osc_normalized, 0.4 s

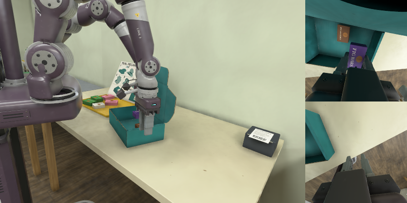R 330 -272 150, 0 0 -100, 0 -100 0, 30. L 408 -71 129, 0 2 -100, 1 -100 -2, 44. Base. Camera 64 -799 451, 46 83 -32, 88 -46 5

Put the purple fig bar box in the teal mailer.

[0.000, 0.001, 0.000, 0.000, 0.000, 0.000, 0.37, 0.001, -0.022, -0.066, -0.001, 0.001, -0.006, 0.27, 0.000, 0.000, 0.000]
